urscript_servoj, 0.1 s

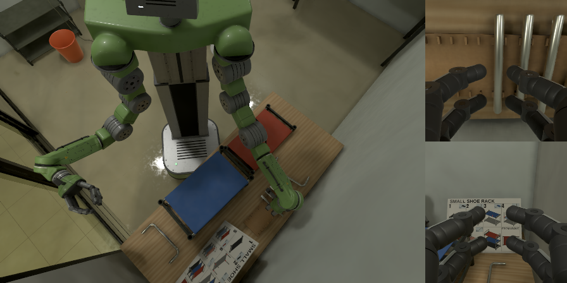R joints 53 0 38 78 135 -121 67, 511 -357 397, 70 71 0, 71 -70 0, 20, tips 18 -18 147, 18 18 147, -18 18 147, -18 -18 147. L joints 23 20 38 30 35 -108 -41, 564 400 69, 0 0 -100, -61 79 0, 20, tips 18 18 147, 18 -18 146, -18 -18 147, -18 18 146. Torso joints 712. Base. Camera 639 39 1303, -34 7 -94, 12 99 3
servoj([0.9285, -0.0008, 0.6548, 1.3653, 2.3539, -2.1074, 1.1693]) # right
rq_move(214) # right
set_thumb([0.018, -0.018, 0.147]) # right
set_index([0.018, 0.018, 0.147]) # right
set_middle([-0.018, 0.018, 0.147]) # right
set_ring([-0.018, -0.018, 0.147]) # right
servoj([0.3985, 0.3548, 0.6695, 0.5242, 0.6039, -1.8840, -0.7113]) # left
rq_move(215) # left
set_thumb([0.018, 0.018, 0.147]) # left
set_index([0.018, -0.018, 0.146]) # left
set_middle([-0.018, -0.018, 0.147]) # left
set_ring([-0.018, 0.018, 0.146]) # left
set_torso([0.712])
set_base([0.000, 0.000, 0.0000])

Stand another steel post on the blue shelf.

servoj([0.9294, -0.0013, 0.6551, 1.3659, 2.3555, -2.1085, 1.1702]) # right
set_thumb([0.018, -0.018, 0.146]) # right
set_index([0.018, 0.019, 0.146]) # right
set_middle([-0.018, 0.019, 0.146]) # right
servoj([0.4052, 0.3775, 0.5948, 0.5168, 0.5619, -1.7905, -0.7541]) # left
set_thumb([0.018, 0.018, 0.146]) # left
set_index([0.018, -0.018, 0.147]) # left
set_ring([-0.018, 0.019, 0.147]) # left
set_base([0.000, 0.000, 0.0001])
